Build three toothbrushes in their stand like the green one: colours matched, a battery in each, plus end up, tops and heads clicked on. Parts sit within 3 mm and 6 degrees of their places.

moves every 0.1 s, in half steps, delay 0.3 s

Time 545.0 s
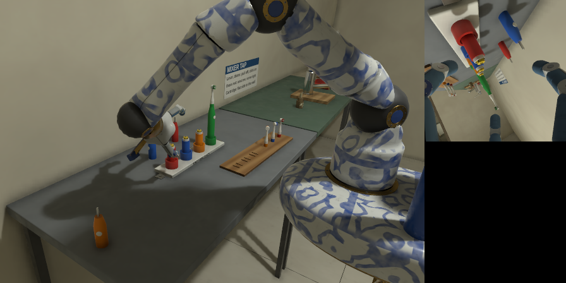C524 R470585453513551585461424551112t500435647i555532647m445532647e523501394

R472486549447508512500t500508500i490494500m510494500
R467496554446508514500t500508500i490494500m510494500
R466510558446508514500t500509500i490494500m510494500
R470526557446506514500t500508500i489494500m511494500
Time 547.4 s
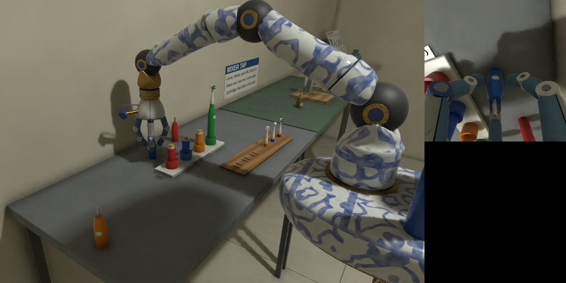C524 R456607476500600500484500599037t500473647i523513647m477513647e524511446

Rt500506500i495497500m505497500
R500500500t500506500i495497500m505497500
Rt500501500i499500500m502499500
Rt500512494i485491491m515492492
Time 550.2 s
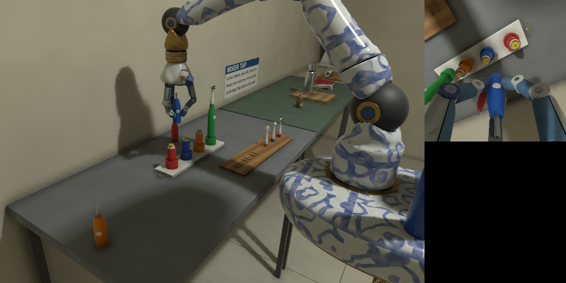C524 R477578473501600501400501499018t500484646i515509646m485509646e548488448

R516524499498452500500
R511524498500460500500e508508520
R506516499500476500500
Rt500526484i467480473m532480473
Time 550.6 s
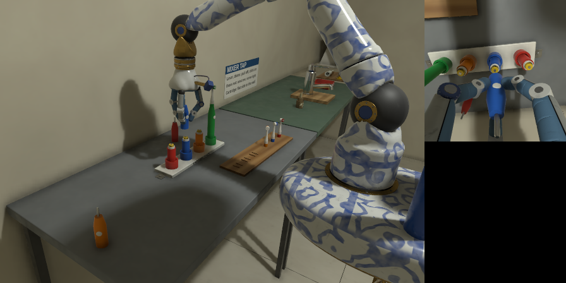C524 R483583472500600500408500460018t500484646i515509646m485509646e553486450

Rt500521488i473483480m526483480
Rt500520489i474483481m526483481
R500502500
R498510500m526484481
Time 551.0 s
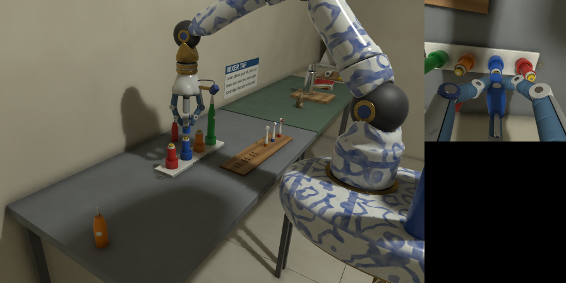C524 R484586472500600500415500447018t500484646i515509646m485509646e554487453

R498520500498502500500
R498524500
R500522500
R500522500
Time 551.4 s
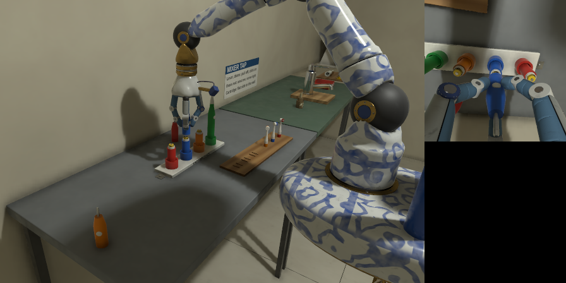C524 R483587472500600500415500447018t500483646i515509646m485509646e553488453

R500524500
R502524500
R502530500t500524486i471482478m529482478
R500528500t500527483i467481474m532481475
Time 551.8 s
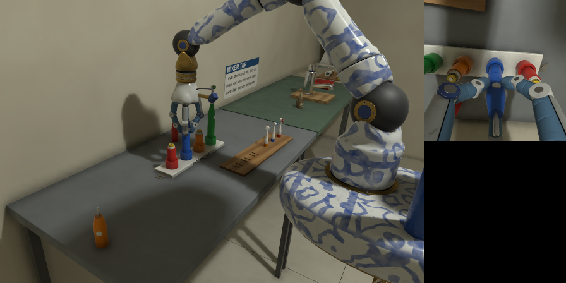C524 R483592472500600499415500448018t500483646i515509646m485509646e552490455

R500524500t500530481i465480471m535480472
R500512500
R500498500t500529482
R500488500
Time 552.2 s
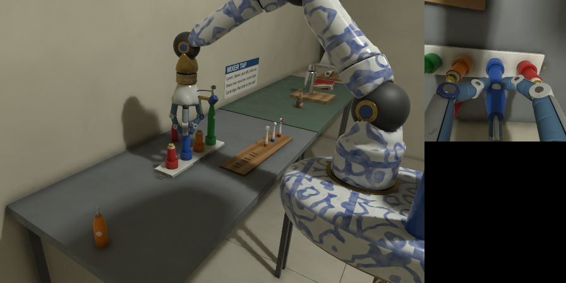C524 R483593472500600500415500448018t500484645i515509645m485509645e551490455

R502482500
R502484500
R500494500
hold
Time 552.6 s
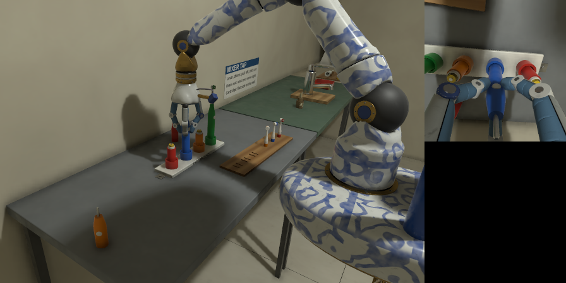C524 R483592472500600499415500448018t500484645i514509645m485509646e552490455

hold
R500508500
R500516500t500523487i472483480m528484480
R500514500t500508496i490494495m511494495
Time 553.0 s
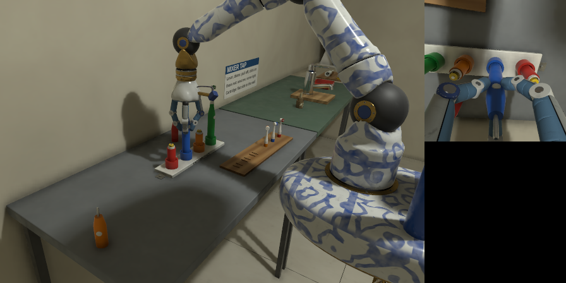C524 R483590472500600499415500448018t500484646i514509645m485509646e552489454

Rt500499500i500500501m500500501
R502502500t500499500i501501500m499500500
Rt500499500m499501500
Rt500498499i501501499m498501499
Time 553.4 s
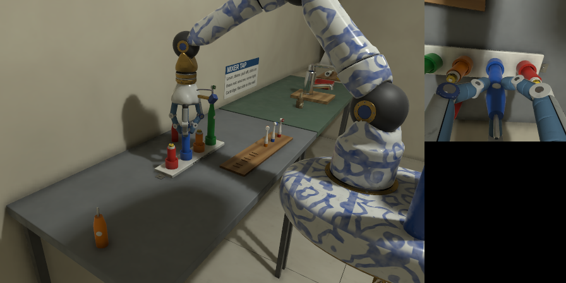C524 R483592472500600499415500448019t500483646i515509646m485509646e551490455

R500502500t500494500i504502500m495503500
Rt500492500i507504500m493504500
Rt500494501m495503501
Ri504502500m497501500
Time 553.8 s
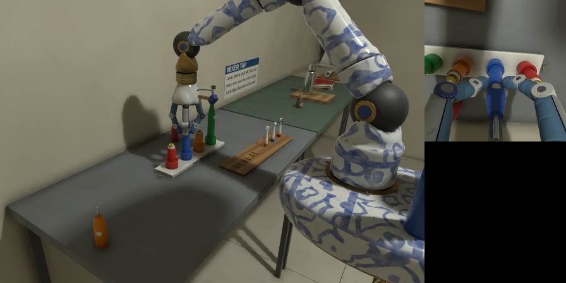C524 R483593472500600499415500448024t500480646i517511646m483511646e551490455

R500496500m499500500
R500476500
R500452500500498500500
R500430500500494500500
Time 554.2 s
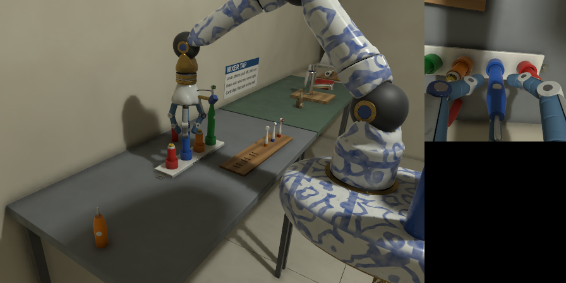C524 R483593472500600499415500448038t500473646i523514646m477514646e551490455

R499418504500488500500
R495414515500472500500
R488418530500456500500
R482436551500448500500
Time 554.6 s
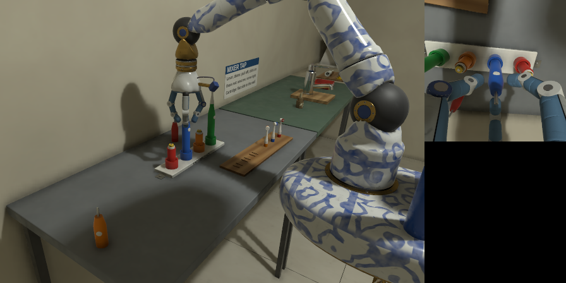C524 R483581472500600499416500445038t500473646i524514646m477514646e554487453

R474458568500446500500
R469484584500446502500
R468506589500446502500
R471530586500446500500
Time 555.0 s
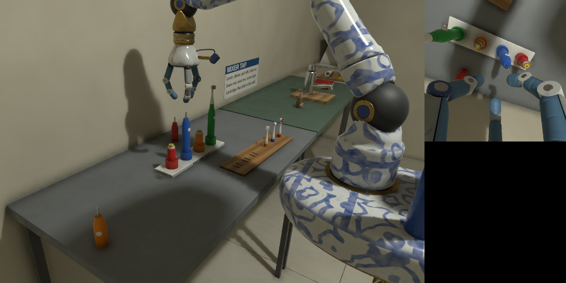C524 R480566480500600499438499422038t500473646i524514646m477514646e556486453

R472552580502446500500
R476568569504446501500
R480576557504446501500
R486574540504446501500
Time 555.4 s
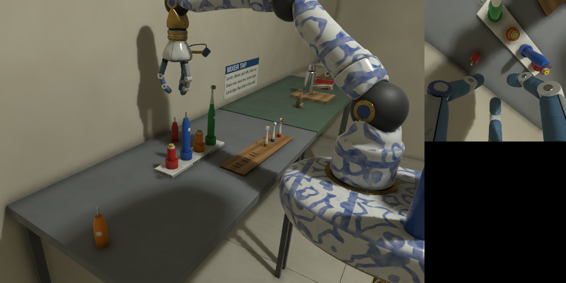C524 R474568498500600498473498404038t500473646i524514646m477514646e548500463

R491568527504448501500
R495550515502456500500
R496536507502466500500
R500518502502482500500
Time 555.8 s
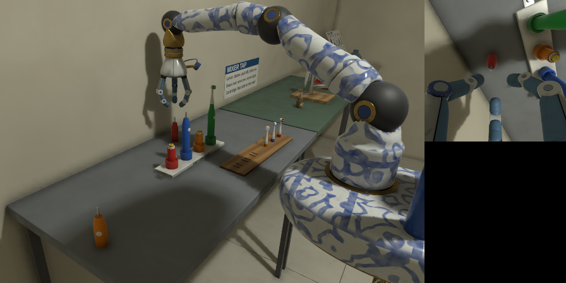C524 R470583509500600499513499401038t500473646i524514646m477514646e541515469

R502506500
hold
R500500500500500500500
hold
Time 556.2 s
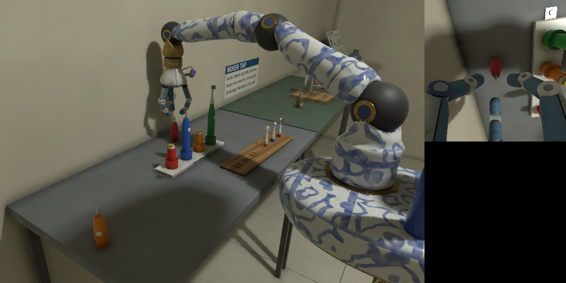C524 R470589510500600500533500405038t500473646i524514646m477514646e540519470

R500502500500502500500
R502514500500510500500
R502526498500516500500
R502540498500514500500e506514511
R502552500
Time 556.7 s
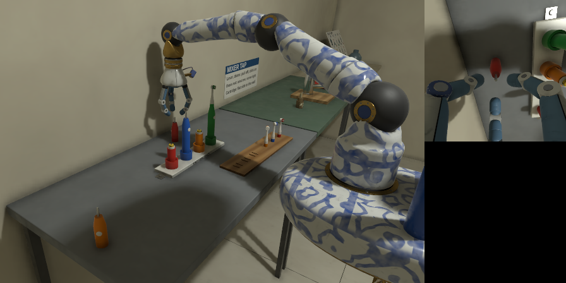C524 R470590510500600500531500405038t500473646i524514646m477514646e540519471

R502558502
R500558500
R500548500
R500536500t500503500i499499500m502499500
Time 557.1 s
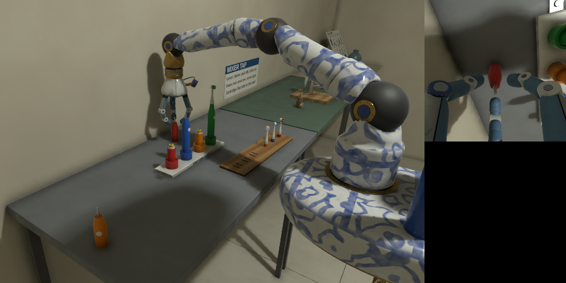C524 R471599510500600500524500403038t500473646i524514646m477514646e541522472

R500524500t500505500i497498500m504498500
R500518498
Rt500505500i497498500m504498500
R500502500t500505500i497498500m504497500
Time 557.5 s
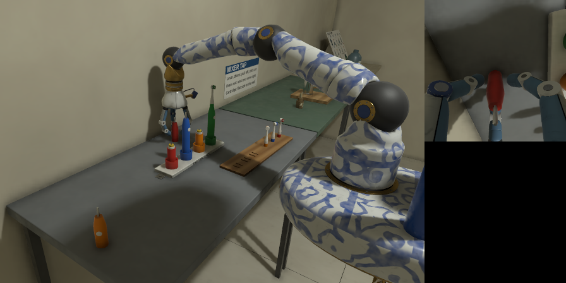C524 R471609510500600500524500403036t500475646i523514646m477513646e540526474

Rt500505500i497498500m504497500
Rt500505500i497498500m504497500
Rt500499500i497498500m500499500
Rt500499500i496498501
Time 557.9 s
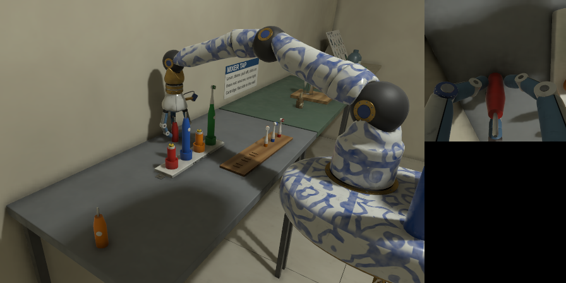C524 R471611510500600500524500403026t500481647i520511646m482510647e540527474

Rt500507497i494496497m508495496
Rt500520490i480488487m523487486
Rt500524487i474485481m529484480
Rm527484481
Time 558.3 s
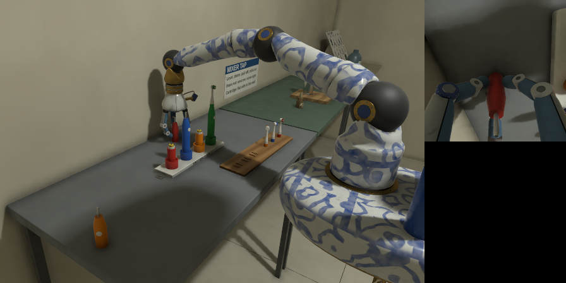C524 R471611510500600500524500403023t500481647i517510647m482509647e540527474

Ri475486483
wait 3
R500488500500506500500
R500478498500516500500
R499474494500532500500
